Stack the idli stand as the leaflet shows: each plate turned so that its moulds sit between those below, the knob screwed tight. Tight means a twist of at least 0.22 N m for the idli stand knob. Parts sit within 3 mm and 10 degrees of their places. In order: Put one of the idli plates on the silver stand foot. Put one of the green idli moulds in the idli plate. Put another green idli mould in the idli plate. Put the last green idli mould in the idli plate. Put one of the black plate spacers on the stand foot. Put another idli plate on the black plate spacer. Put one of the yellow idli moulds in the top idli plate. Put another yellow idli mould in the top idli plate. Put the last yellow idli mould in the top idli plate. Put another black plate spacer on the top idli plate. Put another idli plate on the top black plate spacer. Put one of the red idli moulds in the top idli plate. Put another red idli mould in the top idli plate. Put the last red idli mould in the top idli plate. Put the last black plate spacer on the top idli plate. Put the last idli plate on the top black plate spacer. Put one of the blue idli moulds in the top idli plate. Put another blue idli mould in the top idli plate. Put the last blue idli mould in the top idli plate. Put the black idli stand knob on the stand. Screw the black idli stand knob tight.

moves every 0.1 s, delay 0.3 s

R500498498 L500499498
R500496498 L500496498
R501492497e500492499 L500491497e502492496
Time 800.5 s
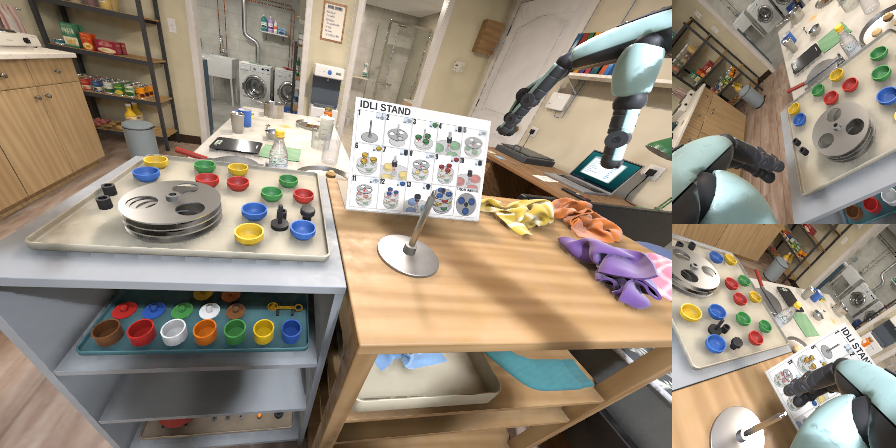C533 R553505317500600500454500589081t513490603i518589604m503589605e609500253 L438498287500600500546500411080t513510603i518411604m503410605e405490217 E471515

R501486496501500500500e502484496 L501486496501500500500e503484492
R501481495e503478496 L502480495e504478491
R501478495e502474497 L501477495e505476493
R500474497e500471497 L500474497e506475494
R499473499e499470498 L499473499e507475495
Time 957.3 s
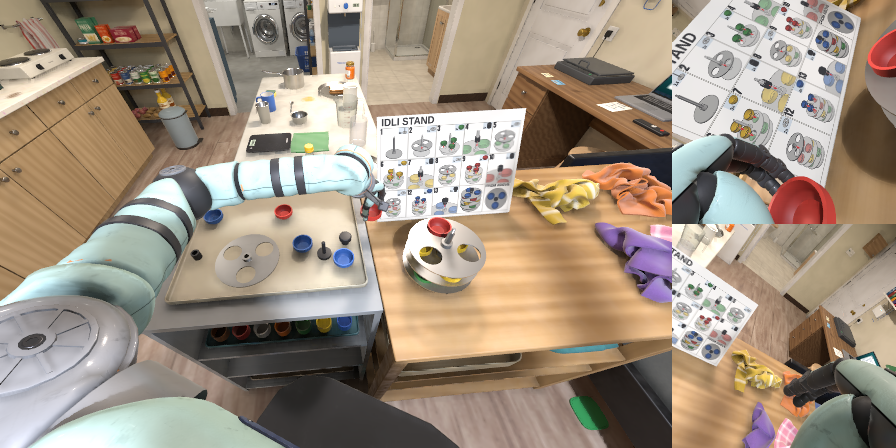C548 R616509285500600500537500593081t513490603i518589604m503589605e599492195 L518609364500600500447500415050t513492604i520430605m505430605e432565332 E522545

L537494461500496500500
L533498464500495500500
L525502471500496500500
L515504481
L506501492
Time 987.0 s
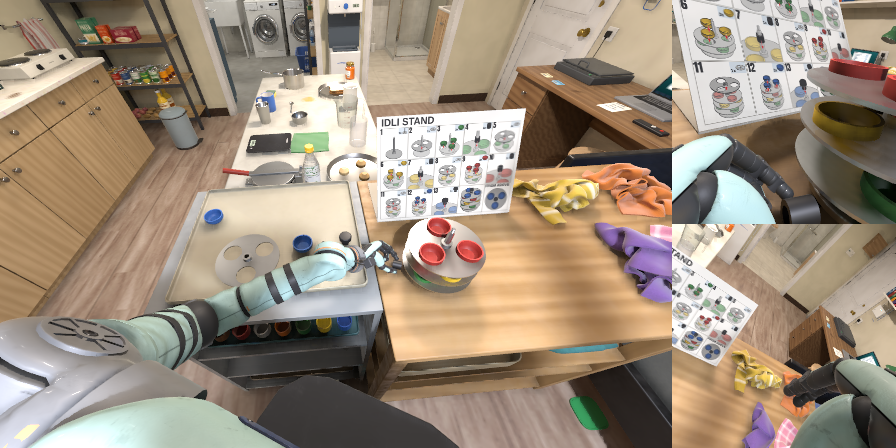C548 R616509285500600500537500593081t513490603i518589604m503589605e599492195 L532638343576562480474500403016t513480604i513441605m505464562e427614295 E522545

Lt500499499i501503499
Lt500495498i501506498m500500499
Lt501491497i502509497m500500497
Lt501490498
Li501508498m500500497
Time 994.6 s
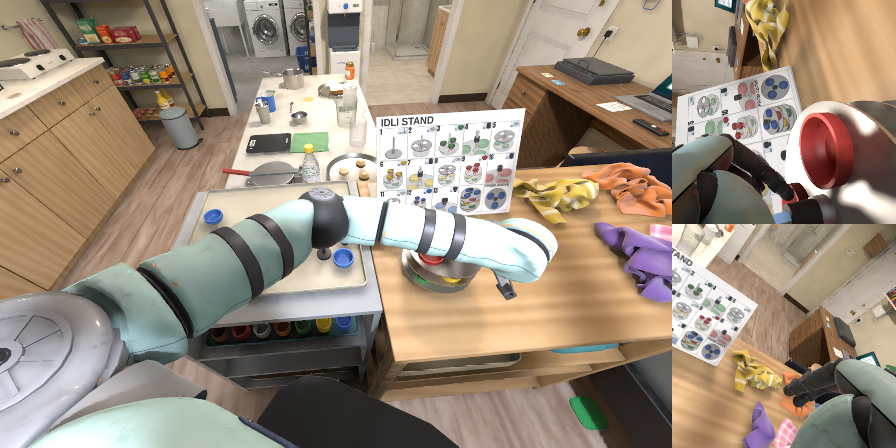C548 R615509285500600500537500593081t513490603i518589604m503589605e598492195 L559608340456579544429500429020t513483605i513438606m506463555e488567318 E522545

L507484491
L510475488
L509470489499501500500
L495471496498504499500
L473477508497507497500e468494526
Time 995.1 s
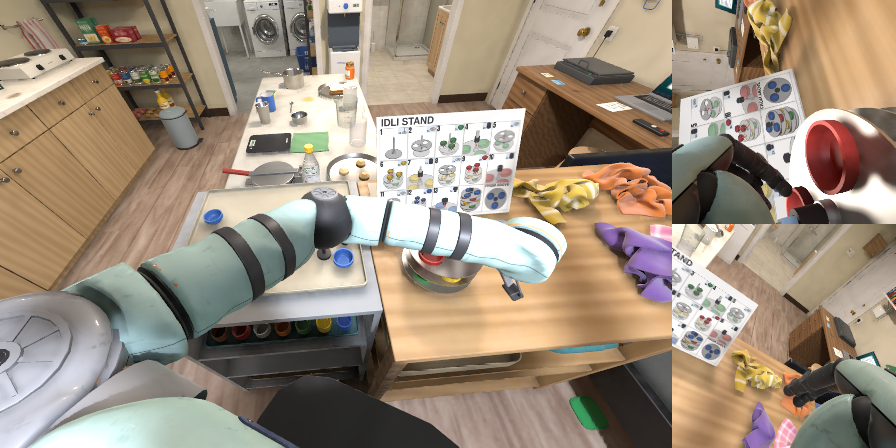C548 R615509285500600500537500593081t513490603i518589604m503589605e598492195 L561605339456579544429500429022t513485604i513436606m506464562e490565317 E522545

L456486516495510495500e448499534
L446495517494511495500
L442500514494511496500
L442505511493511497500
L444507509493512497500
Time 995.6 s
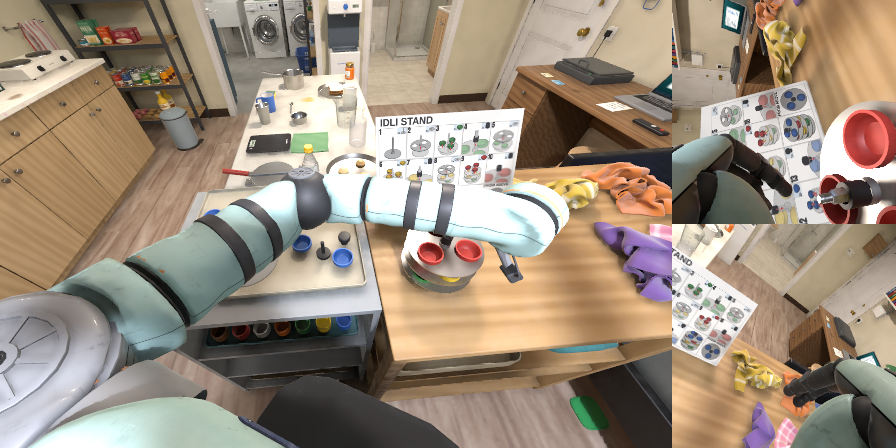C548 R615510285500600500537500593081t513490603i518589604m503589605e598492195 L553593340465582544422500437022t513485604i513436606m506464562e478562326 E522545

L444509507493512497500
L443511506493511497500
L442512506492511498500
L442513506492512498500
L443515505492512498500
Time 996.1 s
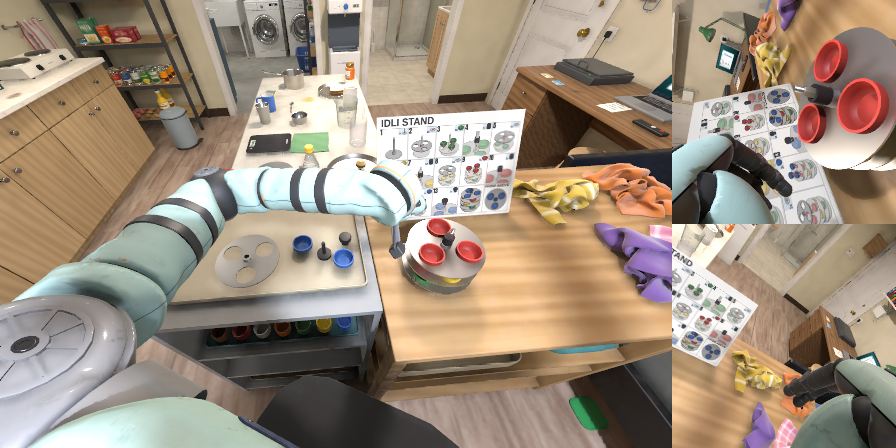C548 R616510285500600500536500593081t513490603i518589604m503589605e599492195 L524596345481590540410501457022t513485604i513436606m506464562e439567333 E522545

L444516504492512498500
L445516503492512499500
L445516502492512499500
L445516502492512499500
L445518502492512500500
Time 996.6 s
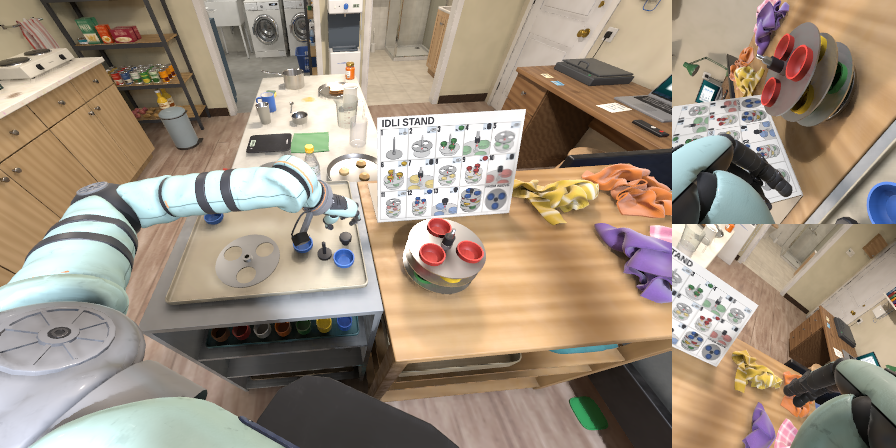C548 R616510285500600500537500593081t513490603i518589604m503589605e599492195 L494604348493595530402500478022t513485604i513436606m506464562e402565320 E522545

L446519503492511500500
L447519502492511500500
L447519502493512500500
L448521502493512501500
L448522501492512502500
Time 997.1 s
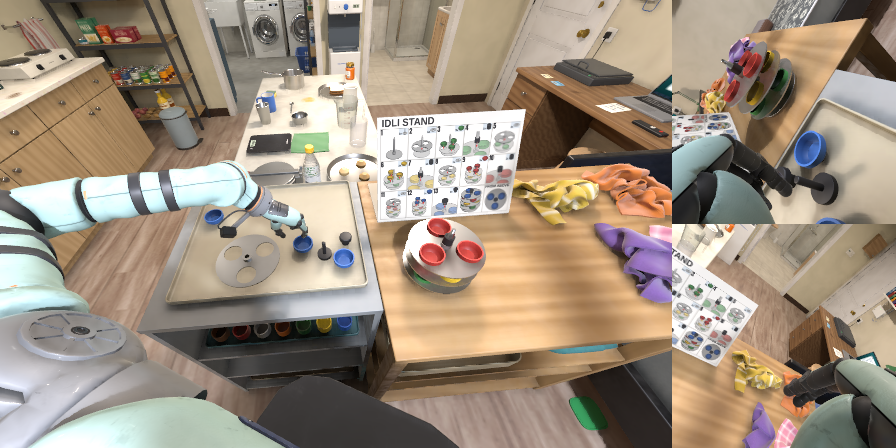C548 R616510285500600500537500593081t513490603i518589604m503589605e599492195 L465614349500599516400500501022t513485604i513436606m506464562e383554305 E522545

L454521501493511502500
L464517501495508502500
L477511500496505502500
L490505499
L498501499500501501500
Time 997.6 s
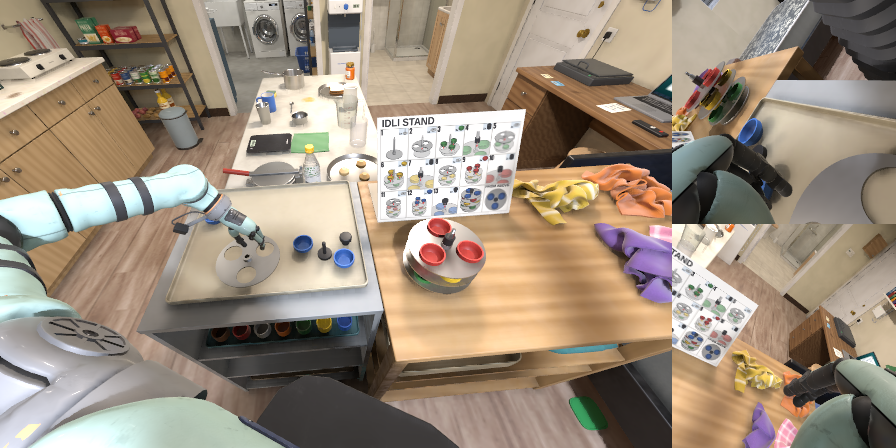C548 R616510285500600500537500593081t513490603i518589604m503589605e599492195 L438625350502600503403501523022t513485604i513436606m506464562e380556299 E522545

hold
hold
hold
L501508499
L502516499t500497500i500503500
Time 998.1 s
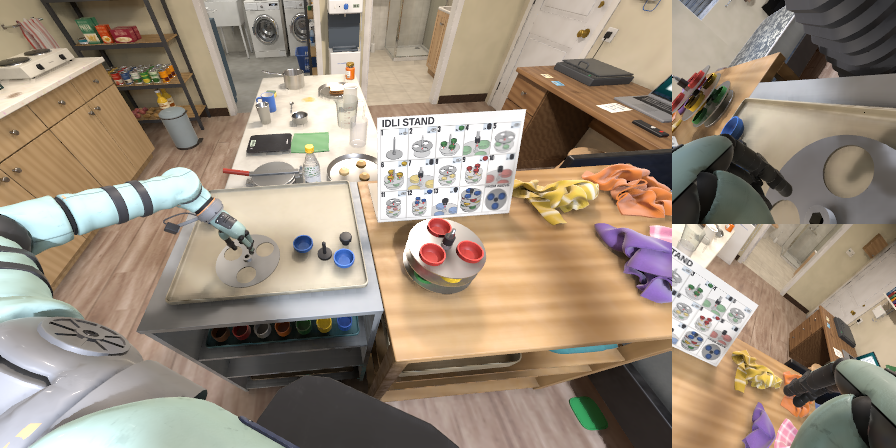C548 R616510285500600500537500593081t513490603i518589604m503589605e599492195 L432629350500600500404500528022t513485604i513436606m506464562e380558300 E522545

L501516499t500495500i500506499
L501513499t500498500i500503500
L501508498t500495500i500506500
Lt500496500
Li500506500
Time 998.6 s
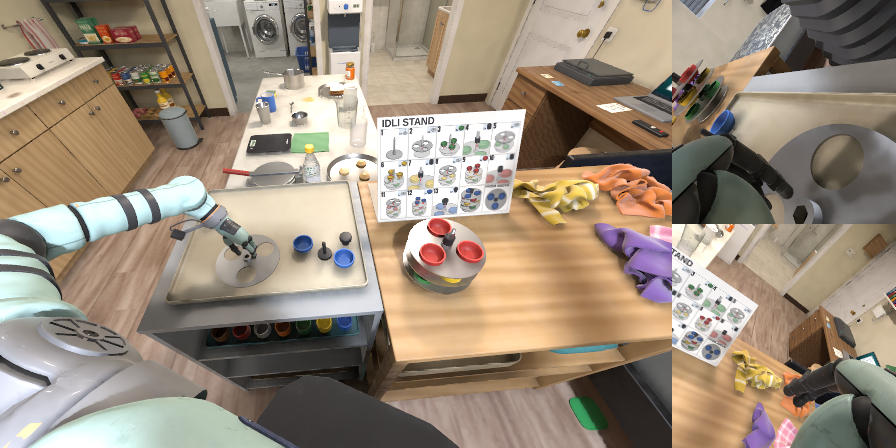C548 R616510285500600500537500593081t513490603i518589604m503589605e599492195 L432635350500600499404500528018t513482605i513440605m506464562e381562300 E522545

Lt500496500i500507500
L499500500t499495500i500507500
Lt499500500i500508500
Lt500499500i501506499
Lt501492498i502510497
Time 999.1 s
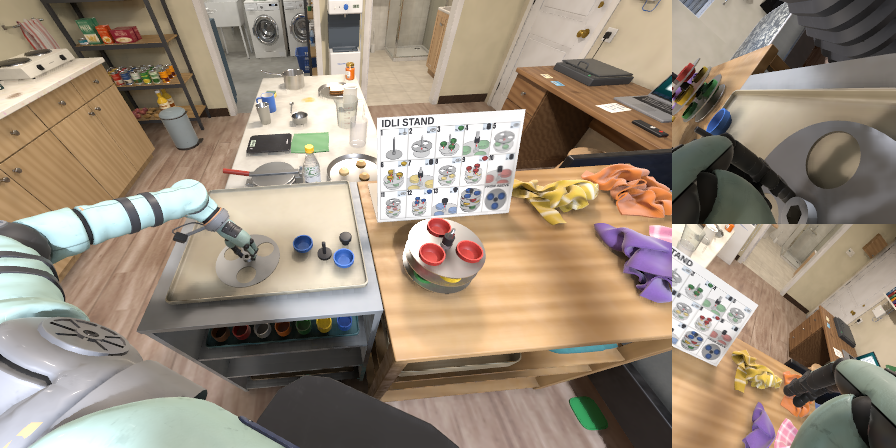C548 R616510285500600500537500593081t513490603i518589604m503589605e599492195 L432637350500600500404500528011t513478605i513445606m506464562e381564300 E522545

Lt502484495i503515494m500500498
Lt502479493i503519492m500500497
L499498499
L501487499t501481494i503519493m500500497
L505474499m500500497
L519468497
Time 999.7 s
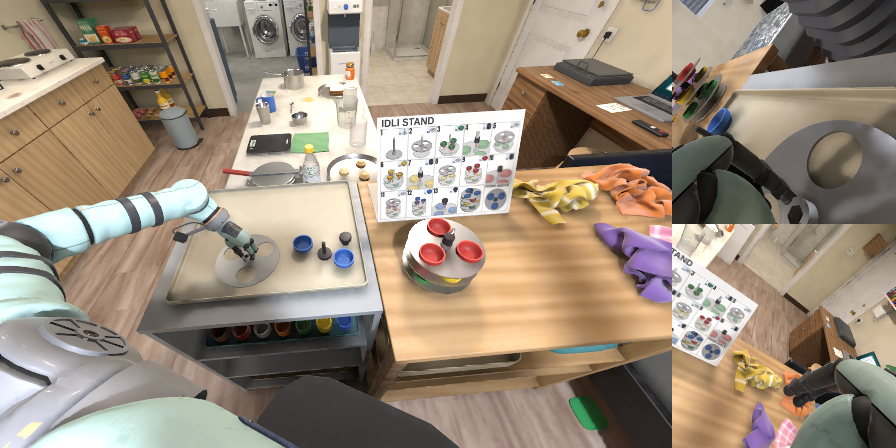C548 R616510285500600500537500593081t513490603i518589604m503589605e599492195 L432637350500600499404500528009t513477604i513448606m506464561e381564300 E522545

L534467496
L543470496t502481494m500500497
L547474495500500500500
L548477495
L548479496t504481494m500499498
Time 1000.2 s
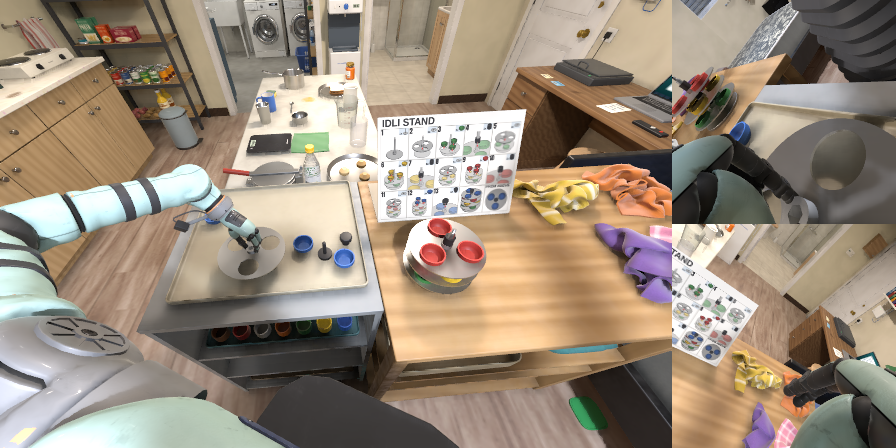C548 R616509285500600500537500593081t513490603i518589604m503589605e599492195 L441625350500600500404500528008t512477604i515448606m506464557e382558302 E522545

L548480496
L548482495
L549482495
L549482495
L549483495
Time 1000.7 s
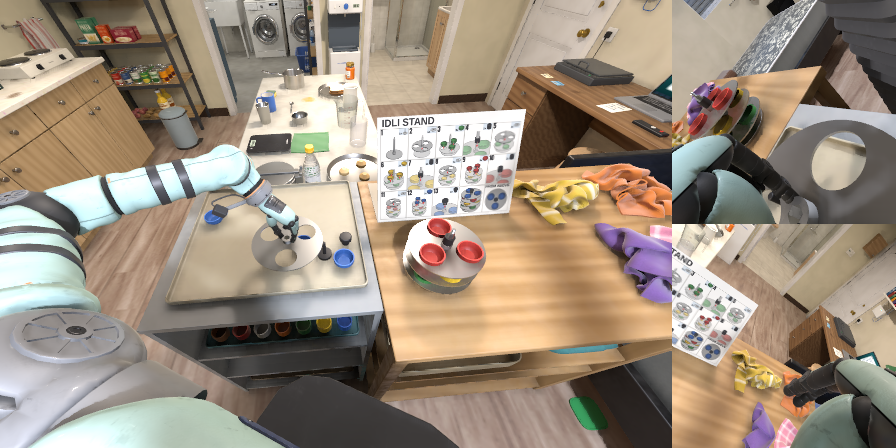C548 R616510285500600500537500593081t513490603i518589604m503589605e599492195 L467613348499600500404499527009t513477604i515448606m506463553e390560311 E522545

L550484495
L549484495
L549485495
L549486496
L550487496t504481494
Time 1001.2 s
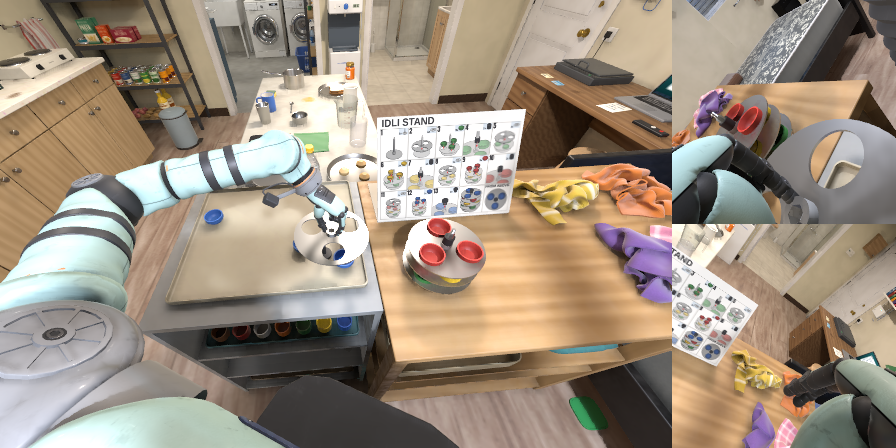C548 R616510285500600500537500593081t513490603i518589604m503589605e599492195 L494605346499600500404499528009t513477604i515448606m506463553e407562324 E522545

L550488495501500500500
L550489495
L550490496
L550492496
L549496496
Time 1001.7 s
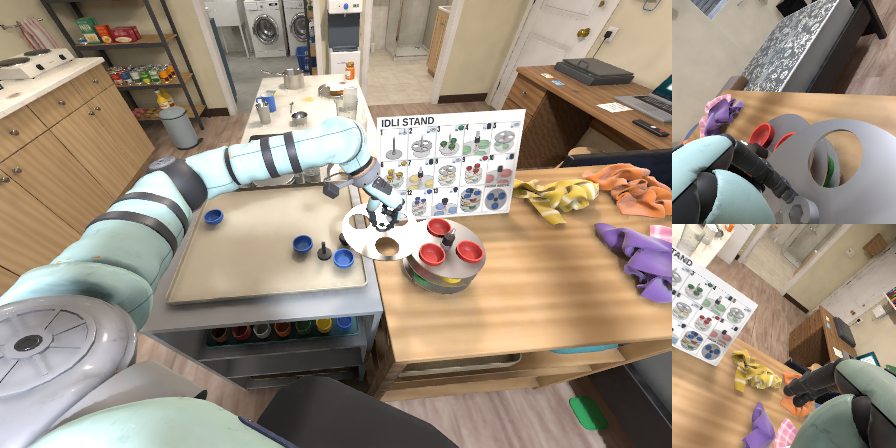C548 R616510285500600500537500593081t513490603i518589604m503589605e599492195 L522598344499600500404499528009t514477605i515448606m506463553e432561333 E522545

L547499496
L538500496
L527502497
L513501499
hold
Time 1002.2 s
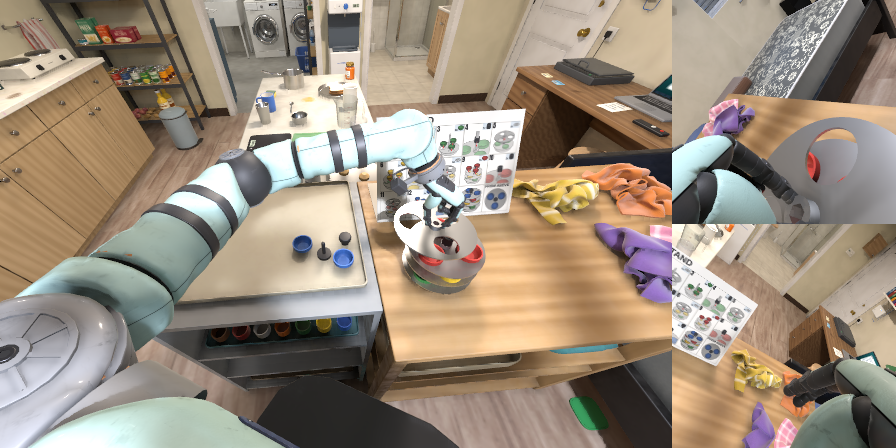C548 R616510285500600500537500593081t513490603i518589604m503589605e599492195 L550596342498600500404498528009t515477605i515448606m506463553e459559333 E522545

hold
hold
hold
hold
L499498499500501499500
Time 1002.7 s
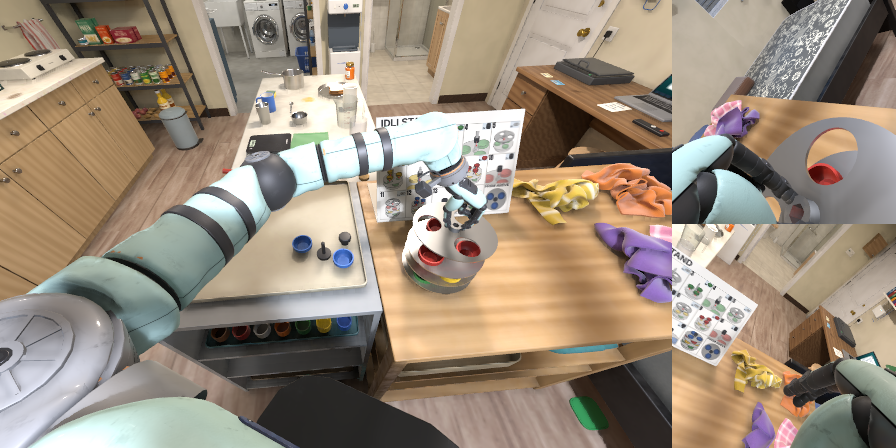C548 R615510285500600500537500593081t513490603i518589604m503589605e598492195 L558597341499600500404499528009t516477605i515448606m506463553e467559331 E522545

L499497500501503498500
L499496500502504497500
L499497500502504497500
L498499500502503498500
L499502499
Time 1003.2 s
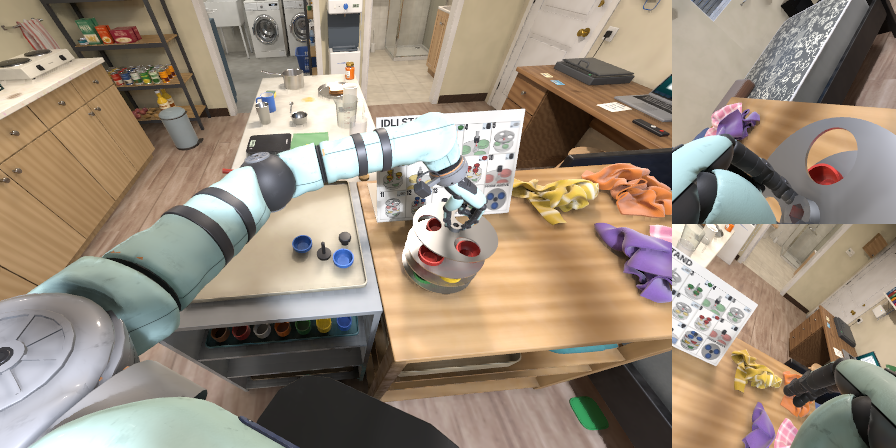C548 R616510285500600500537500593081t513490603i518589604m503589605e598492195 L558596341500600501404500530009t516477605i515448606m506463553e466559331 E522545

L499503499
L498503499
L498503499
L498504499
L498504500
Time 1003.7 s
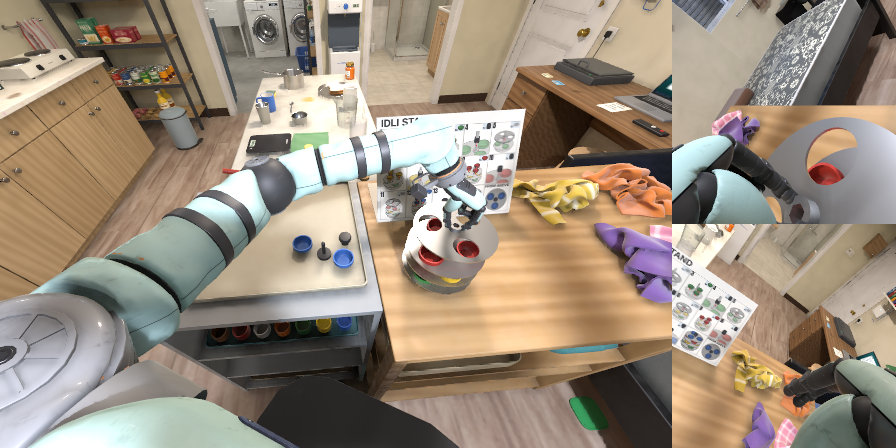C548 R616510285500600500537500593081t513490603i518589604m503589605e599492195 L559598342503600503406502534009t516477605i515448606m506463553e466561331 E522545

L498504500
L499504499
L499503499
hold
hold
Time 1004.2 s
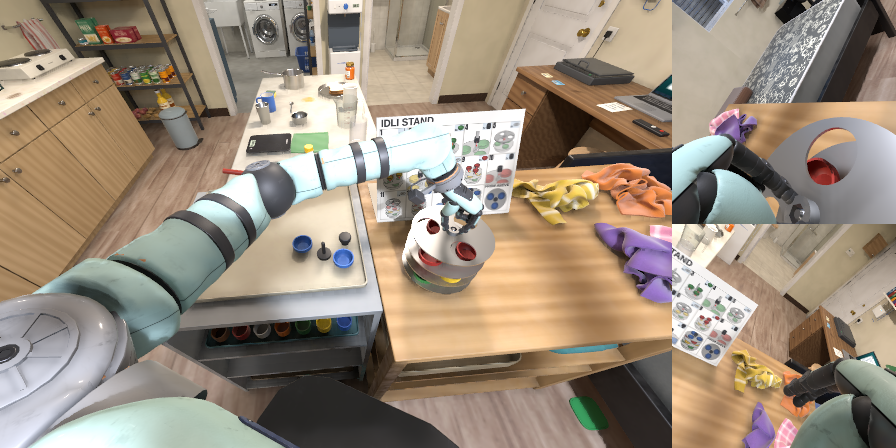C548 R616510285500600500537500593081t513490603i518589604m503589605e599492195 L558601342503600503406502534009t516477605i515448606m506463553e466563330 E522545

hold
L498500498500501499500
L498502498t501486496i501514495
Lt501495499i500505499
L499500499t500501500i500499500
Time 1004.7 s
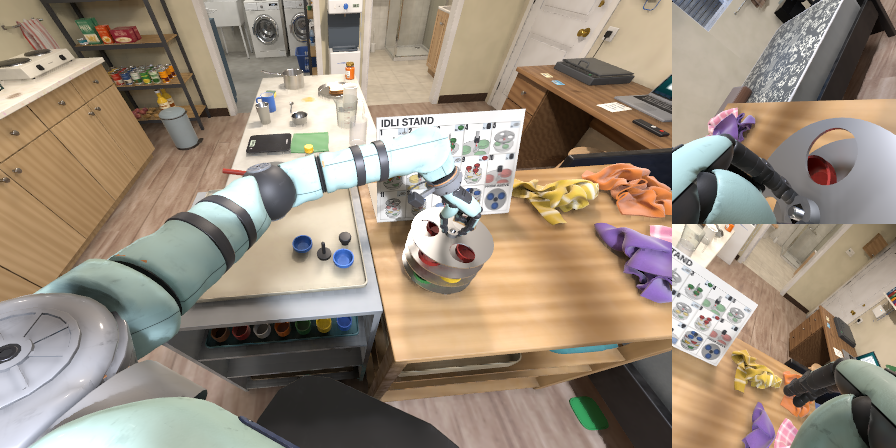C548 R616510285500600500537500593081t513490603i518589604m503589605e599492195 L558602342503600503406502534009t516477605i515448606m506463553e466564330 E522545

Lt500501500i500499500
Lt500502500i500498500
Lt500502500i500498500
Lt500505500i500493500m500500501
Lt499508499i499490499m500501505
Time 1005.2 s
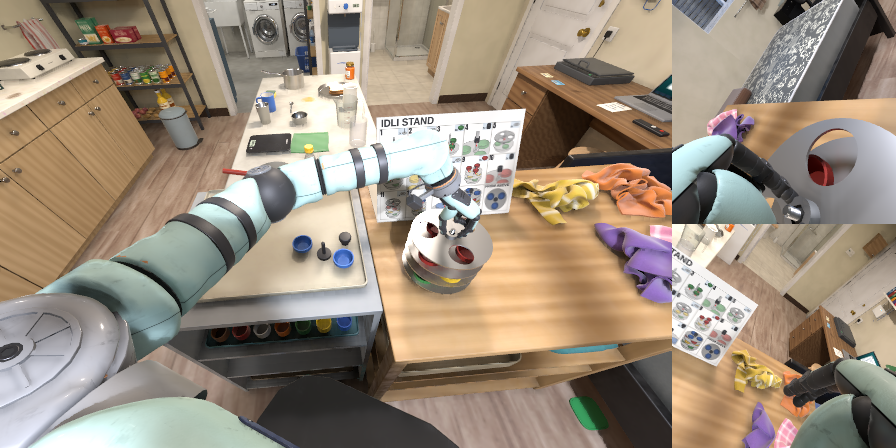C548 R616510285500600500537500593081t513490603i518589604m503589605e599492194 L558603341504600503406503534012t515479605i515447606m506463553e466565330 E522545

Lt498506499m500501506
Lt498502500i498495499m500501506
L499497500m500500505
L501489507i499500500
L502480514
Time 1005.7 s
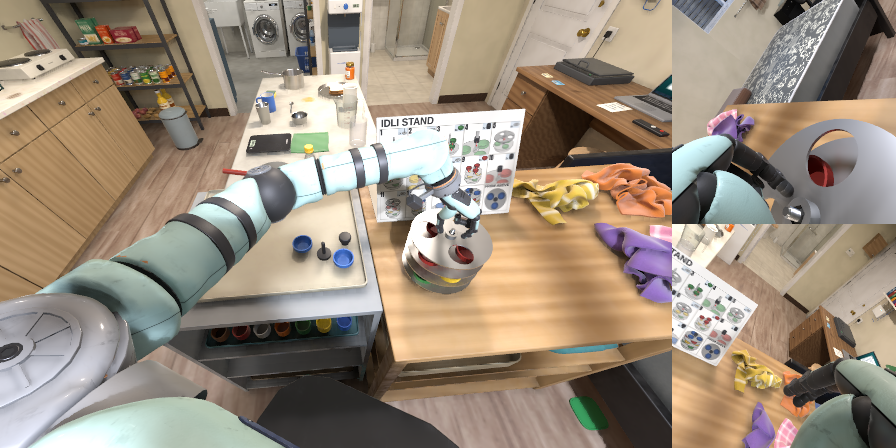C548 R616510285500600500537500593081t513490603i518589604m503589605e599492195 L558603341504600503406503534023t514486604i514437605m506464558e466565330 E522545

L496477518
L485479519500499500500t500502500i500497500
L467487517500494500500t500508500i500492500
L451495515500489500500t500513500i500486500e450498513
L444501513499488500500t500516500i500485500
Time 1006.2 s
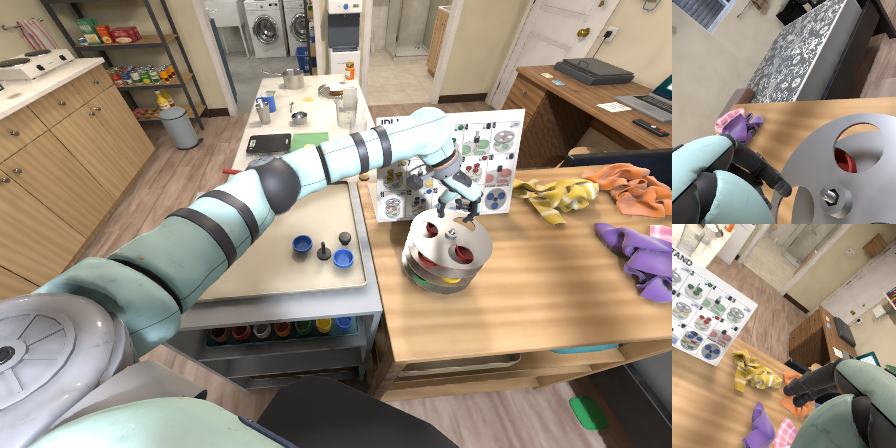C548 R616510285500600500537500593081t513490603i518589604m503589605e598492195 L558596348504600503406503534023t513486605i513436605m506464562e468560330 E522545

L443505512499488501500
L445506511499488501500
L446508511499487501500
L445510511499487501500
L445510511499488501500
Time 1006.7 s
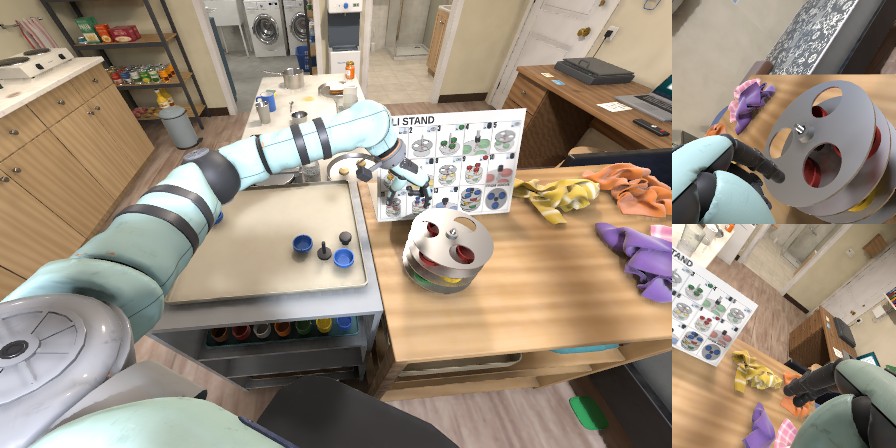C548 R616509285500600500537500593081t513490603i518589604m503589605e599492194 L532595356503600504401502515048t513502605i513419605m506464562e443559334 E522545

L445510511499488500500
L446511511499488500500
L446512511499488501500
L447512511499487501500
L447511511499487501500
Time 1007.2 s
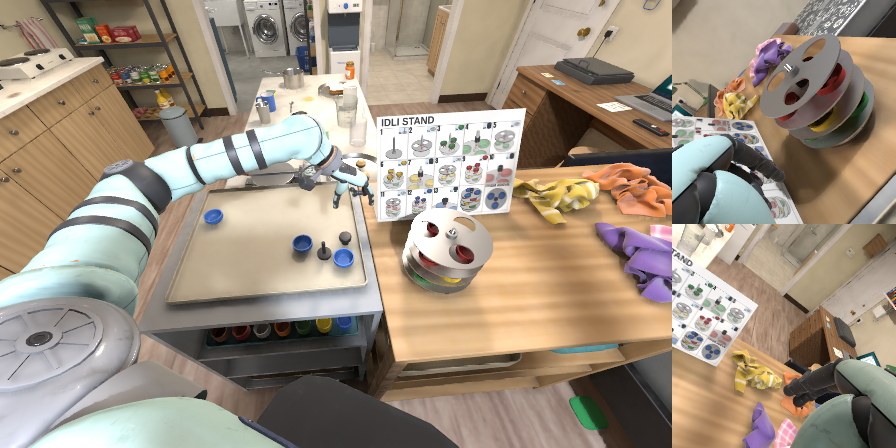C548 R616509285500600500537500593081t513490603i518589604m503589605e599492195 L502601363502600503400502490050t513504605i513419605m506464562e415560328 E522545

L447512511499488501500
L447512512500488500500
L447512512500488500500
L447512511499488501500
L448512511499487501500
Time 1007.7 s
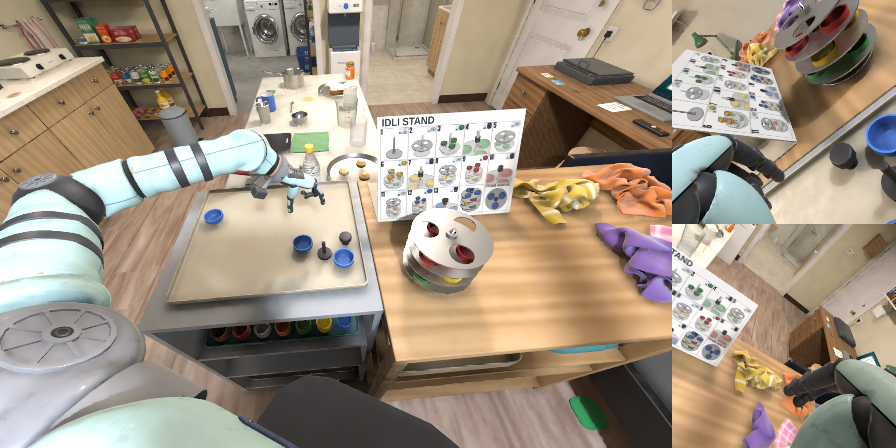C548 R616509285500600500537500593081t513490603i518589604m503589605e599492195 L472608369501600502406501467050t513504605i513419605m506464562e396558317 E522545

L448512512500487501500
L447511512500488501500
L447511512500488500500
L448511512500487500500
L447510512500487501500e495499494
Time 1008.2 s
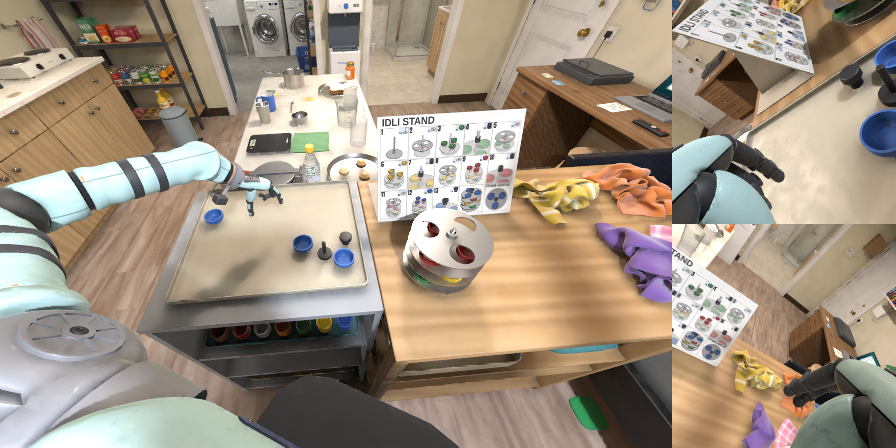C548 R616509285500600500537500593081t513490603i518589604m503589605e599492195 L443615376500600501416501445050t513504605i513419605m506464562e385554306 E522545

L447509511500488501500e496499494
L448508511500488500500
L450507511500488500500
L458505510500490501500
L469502507500492501500
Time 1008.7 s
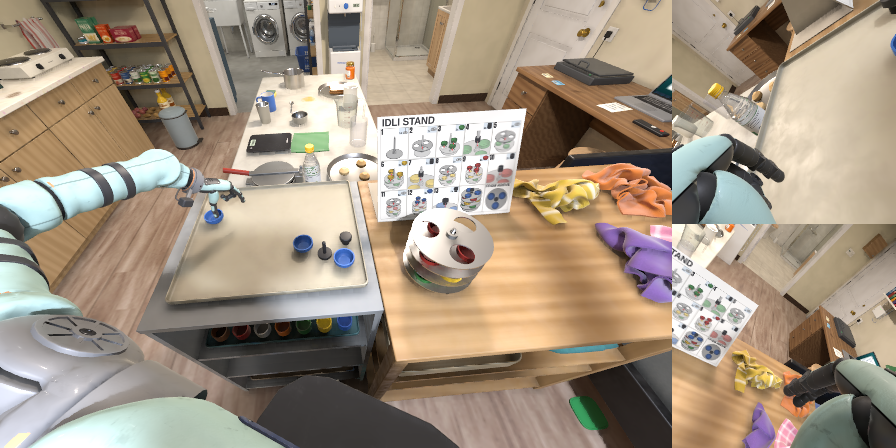C548 R616509285500600500537500593081t513490603i518589604m503589605e599492195 L413622383500600500431501427050t513504605i513419605m506464562e381554301 E522545

L485500503
hold
hold
L501497499
hold
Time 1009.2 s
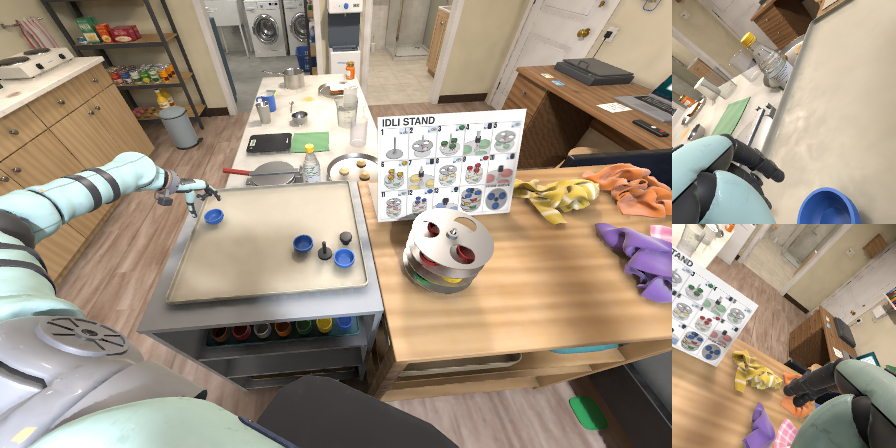C548 R616509285500600500537500593081t513490603i518589604m503589605e599492195 L396625387501600500442500418050t513504605i513419605m506464562e381558301 E522545

Li501498500m499500504
Lt500503500i503496500m499496520
Lt500505499i506494499m498476537
Lt500506499i506494499m499456538
Lm499455524
Lt500503499m502466508
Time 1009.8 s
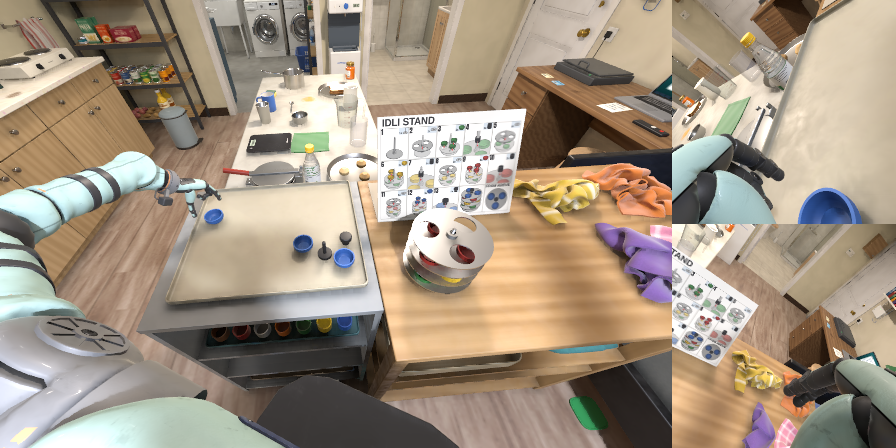C548 R616509285500600500537500593081t513490603i518589604m503589605e599492195 L396624387500600500442500418051t513504605i514417605m505464567e381558301 E522545

Li501500500m502482501
hold
hold
L501509499t500493501i500503501m500504500
L503520499500499500500t500491501i500508501m500508500
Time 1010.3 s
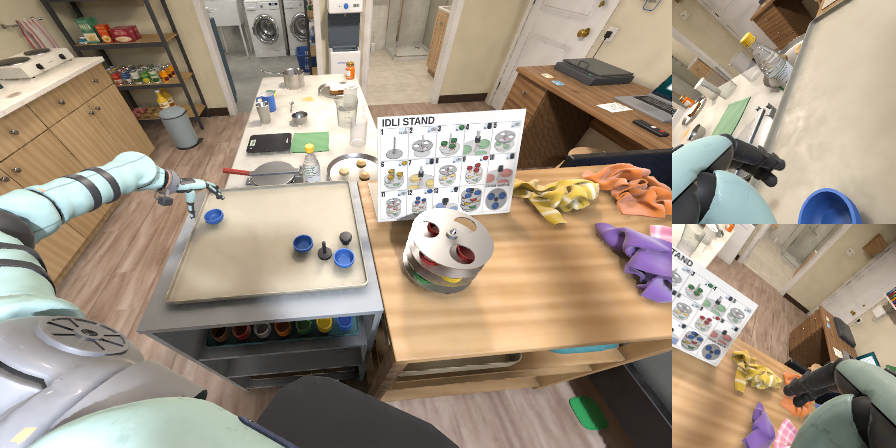C548 R616509285500600500537500593081t513490603i518589604m503589605e599492195 L396624387500600500442500418080t513510603i520411604m504414605e381558301 E522545

L502520499t500491501i500512501m500511500
L501516499t500494500i500505500m500504500
L501509499t500494500i500503500m500504500
L501502499t500494500i500504500m500504500
Lt500494500i500504500
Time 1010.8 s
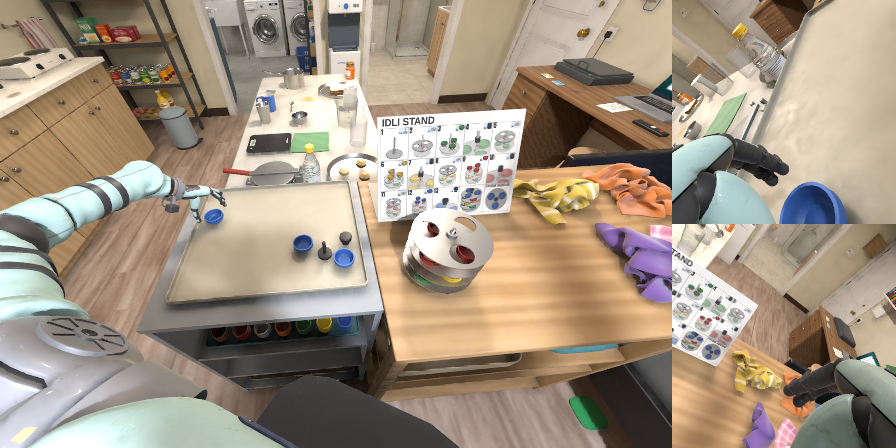C548 R616509285500600500537500593081t513490603i518589604m503589605e599492195 L397631387500600500443500418072t513502604i520419606m505418606e382562302 E522545

Lt500494500i500504500m500505500
Lt500495500i500504500m500505500
Lt500495500i500504500m500505500
Lt500495500i500504500m500505500
Lt499500500i500499500m500505500
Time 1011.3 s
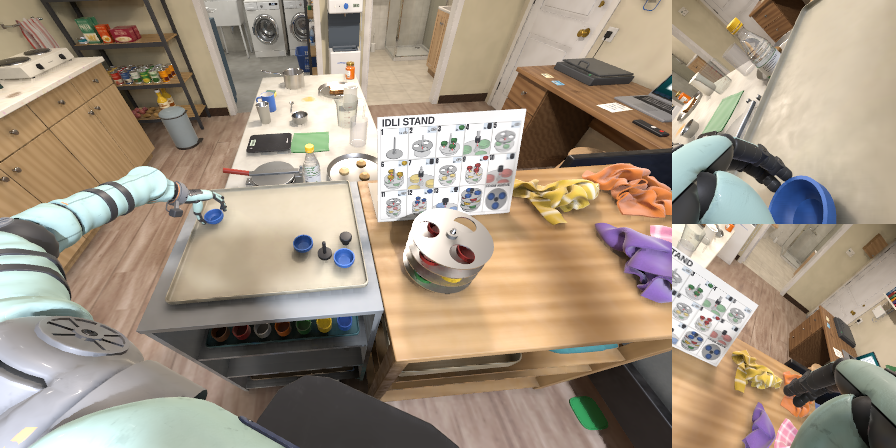C548 R616509285500600500537500593081t513490603i518589604m503589605e599492195 L397634387500600500443500418057t513494604i520425606m505424606e383564302 E522545

Lt500497500i500501500m500501499
Lt500492500i500503500m500503499
Lt501487499i500505500m500504499
hold
Li499506500m500506500
L501498499
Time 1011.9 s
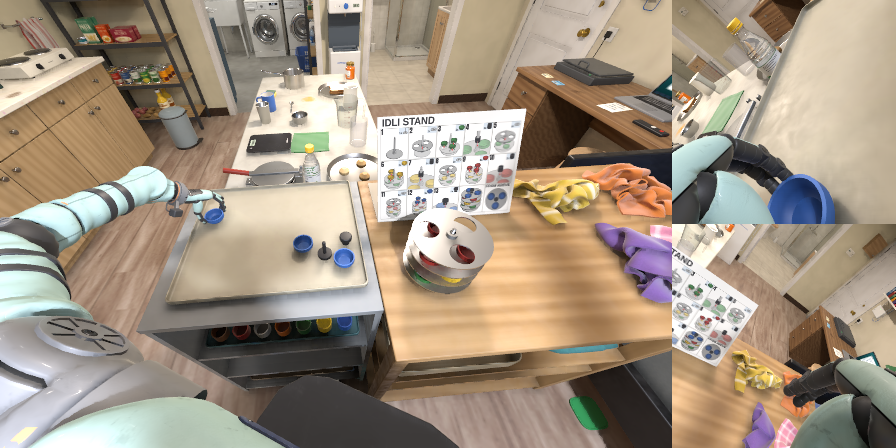C548 R616509285500600500537500593081t513490603i518589604m503589605e599492195 L397634387500600500443500418051t513491605i520428606m505428605e383564302 E522545

Lm500507499
hold
hold
L503485498
L509473497
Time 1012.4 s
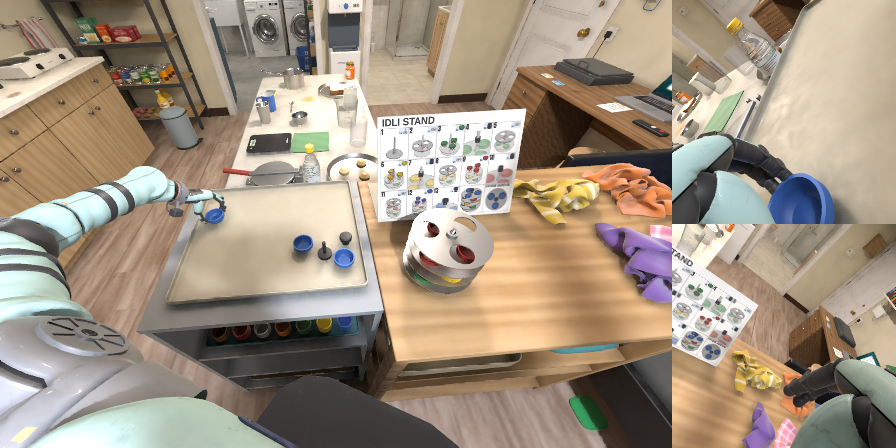C548 R616509285500600500537500593081t513490603i518589604m503589605e599492195 L397634387500600500443500418049t513490604i520428606m505428605e383564302 E522545

L523469494500502500500
L537471492500505500500
L545475491500506500500e500479503
L549478491500507500500e503482506
L550481491500507500500e505490508
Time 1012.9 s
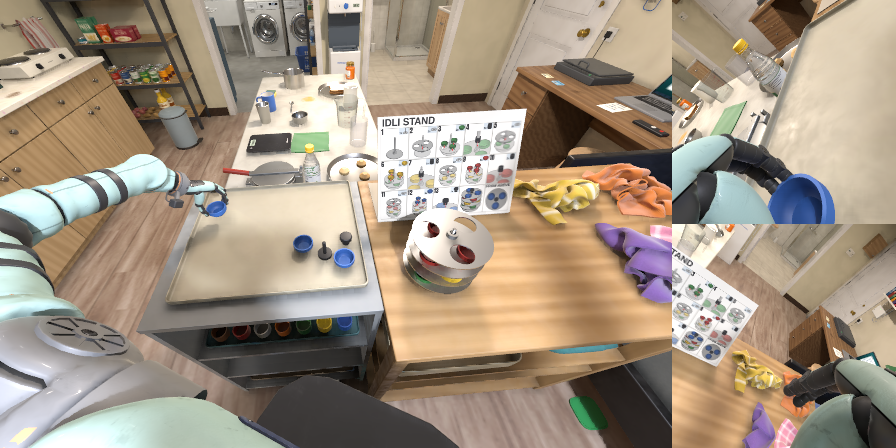C548 R616509285500600500537500593081t513490603i518589604m503589605e599492195 L405624386500600500441500419049t513490604i520428606m505429605e381557301 E522545

L550483491499507499500
L550483491499507499500
L551483491500507499500
L551485491500507499500
L551485491500507500500
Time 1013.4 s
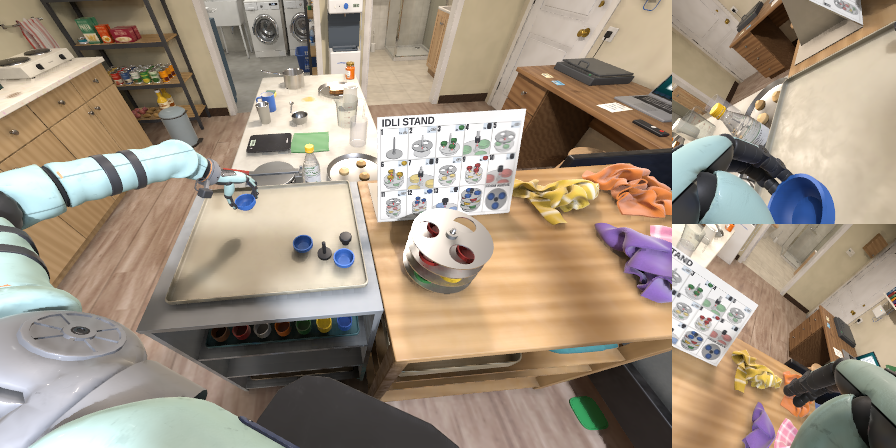C548 R616509285500600500537500593081t513490603i518589604m503589605e599492195 L432614382499600500431499427049t513490604i520428606m505429605e382549303 E522545

L551485491500507500500
L551486491500506499500t499489499i500505500m500505500
L551487491500506499500
L551486491500507500500
L550486491500507500500
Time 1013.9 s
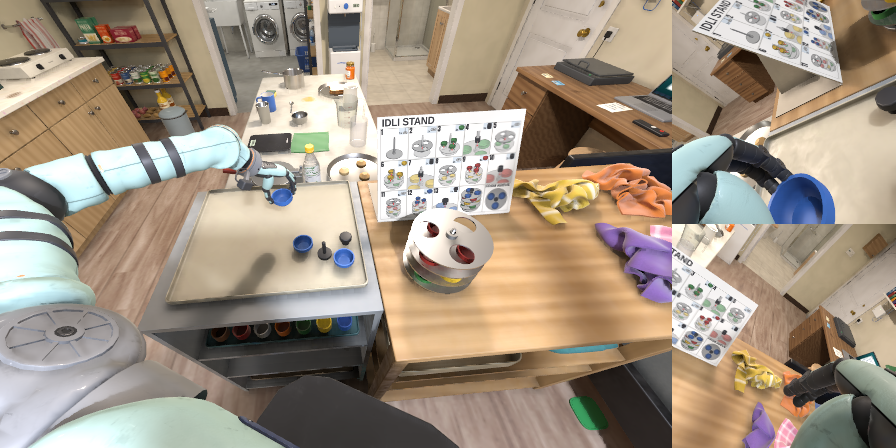C548 R616509285500600500537500593081t513490603i518589604m503589605e599492195 L460606378499600500422499437049t513490604i520428606m505429605e389552312 E522545

L551487490500507499500
L551487490500507499500
L551488490500507500500
L550488490501506500500
L550489489501506499500
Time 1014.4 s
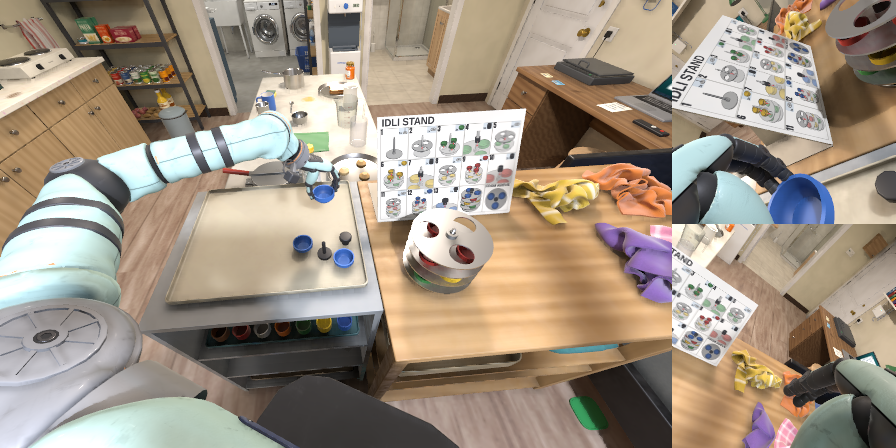C548 R616509285500600500537500593081t513490603i518589604m503589605e599492195 L488600373500600499415499447049t512490604i520428606m505428606e404555323 E522545

L550489489500507499500t502489499
L550490488500507500500
L550491488501506500500
L550491488501506499500
L549492487500507499500
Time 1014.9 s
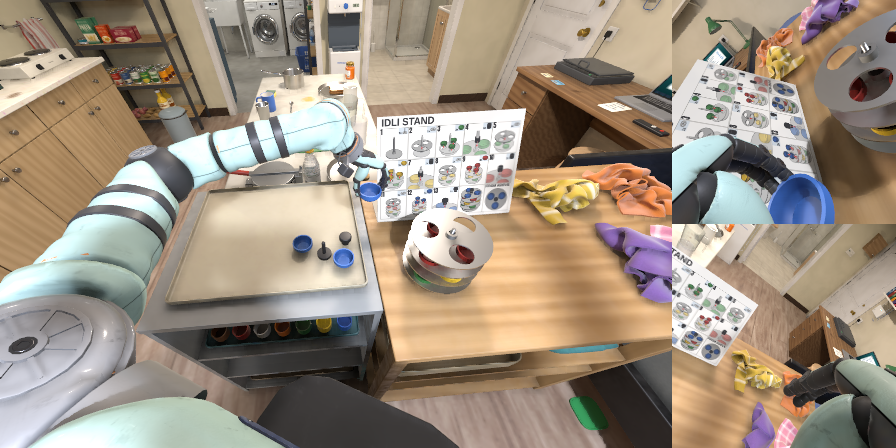C548 R616509285500600500537500593081t513490603i518589604m503589605e599492195 L517594368499600499409499459049t512490604i520428606m505428606e425556332 E522545

L549494485500507499500
L549496484501506499500
L548498483501506499500
L546502480500507499500
L542507477501506499500
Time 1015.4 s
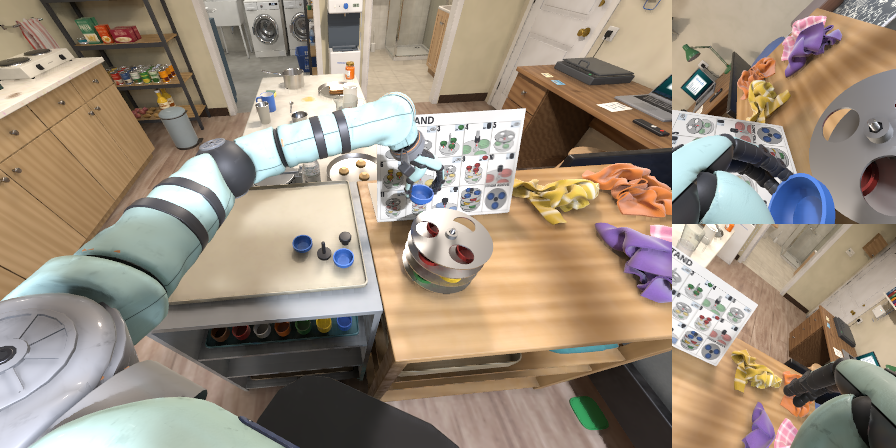C548 R616509285500600500537500593081t513490603i518589604m503589605e599492195 L545591361499600499404499471049t513490604i520428606m505428606e450555335 E522545

L531510479501505499500
L518511483500504499500
L507506490
hold
hold
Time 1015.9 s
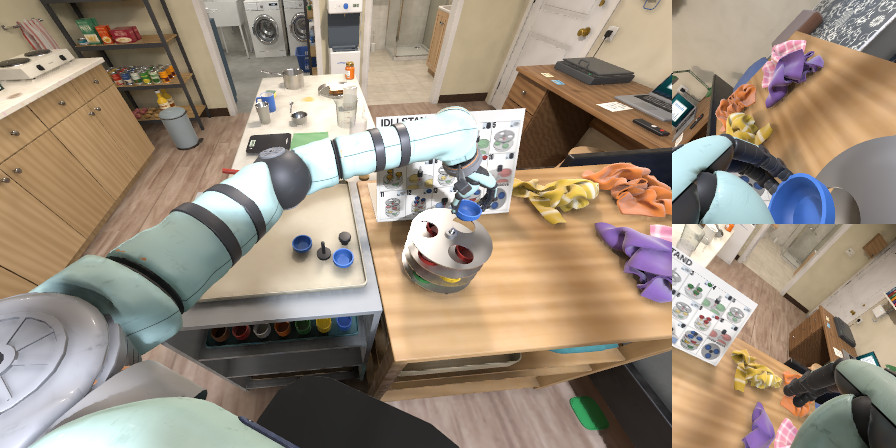C548 R615510285500600500537500593081t513490603i518589604m503589605e598492195 L567595350499600500402499482049t513490604i520428606m505428606e473556329 E522545

hold
L498499499
hold
L498503500
L495510502
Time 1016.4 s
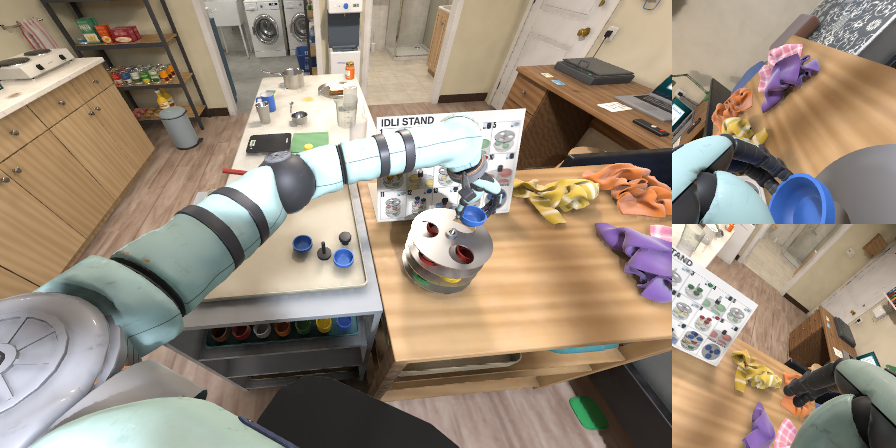C548 R615509285500600500537500593081t513490603i518589604m503589605e599492195 L569596349500600499402500482049t513490604i520428606m505428606e475557328 E522545

L495513502
L497512501
L498509499t500494500i499503500m500503500
L498503499t499500500i500500501m500500501
L499500499t500501500i500499500m500499500
